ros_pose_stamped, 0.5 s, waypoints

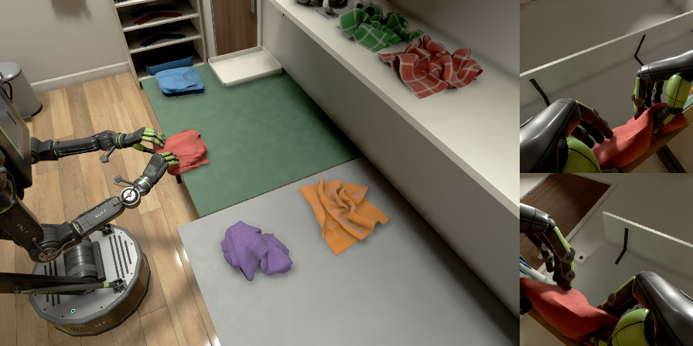R 521 -43 821, 76 45 -47, 41 23 88, 5, tips 17 32 126, 26 52 126, 6 52 127, -13 48 122, -28 49 109. L 491 41 816, 75 -45 -48, -41 24 -88, 38, tips 15 -21 124, 21 -73 126, 4 -74 125, -13 -75 123, -28 -76 110. Base. Camera 438 -1016 1803, 28 59 -76, 90 -43 0
right_pose: {position: {x: 0.5215, y: -0.0426, z: 0.8210}, orientation: {x: 0.430, y: 0.743, z: 0.446, w: 0.254}}
right_gripper: {position: 0.0053}
right_thumb: {thumb_x: 0.0171, thumb_y: 0.0317, thumb_z: 0.1258}
right_index: {index_x: 0.0263, index_y: 0.0520, index_z: 0.1263}
right_middle: {middle_x: 0.0058, middle_y: 0.0519, middle_z: 0.1274}
right_ring: {ring_x: -0.0128, ring_y: 0.0482, ring_z: 0.1217}
right_little: {little_x: -0.0279, little_y: 0.0490, little_z: 0.1092}
left_pose: {position: {x: 0.4911, y: 0.0412, z: 0.8158}, orientation: {x: -0.426, y: 0.746, z: -0.446, w: 0.250}}
left_gripper: {position: 0.0382}
left_thumb: {thumb_x: 0.0147, thumb_y: -0.0205, thumb_z: 0.1245}
left_index: {index_x: 0.0206, index_y: -0.0731, index_z: 0.1262}
left_middle: {middle_x: 0.0042, middle_y: -0.0744, middle_z: 0.1254}
left_ring: {ring_x: -0.0132, ring_y: -0.0755, ring_z: 0.1229}
left_little: {little_x: -0.0283, little_y: -0.0756, little_z: 0.1101}
base: {forward: 0.0000, left: 0.0000, turn_left: 0.000}

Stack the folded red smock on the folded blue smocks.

right_pose: {position: {x: 0.5216, y: -0.0425, z: 0.8206}, orientation: {x: 0.429, y: 0.743, z: 0.446, w: 0.254}}
right_gripper: {position: 0.0000}
right_thumb: {thumb_x: 0.0179, thumb_y: 0.0639, thumb_z: 0.1129}
right_index: {index_x: 0.0197, index_y: 0.0358, index_z: 0.1194}
right_middle: {middle_x: 0.0051, middle_y: 0.0397, middle_z: 0.1211}
right_ring: {ring_x: -0.0124, ring_y: 0.0476, ring_z: 0.1220}
right_little: {little_x: -0.0278, little_y: 0.0495, little_z: 0.1091}
left_pose: {position: {x: 0.4927, y: 0.0415, z: 0.8163}, orientation: {x: -0.426, y: 0.747, z: -0.446, w: 0.250}}
left_gripper: {position: 0.0438}
left_thumb: {thumb_x: 0.0147, thumb_y: -0.0175, thumb_z: 0.1242}
left_index: {index_x: 0.0207, index_y: -0.0763, index_z: 0.1251}
left_middle: {middle_x: 0.0042, middle_y: -0.0764, middle_z: 0.1254}
left_ring: {ring_x: -0.0120, ring_y: -0.0774, ring_z: 0.1213}
left_little: {little_x: -0.0273, little_y: -0.0786, little_z: 0.1091}
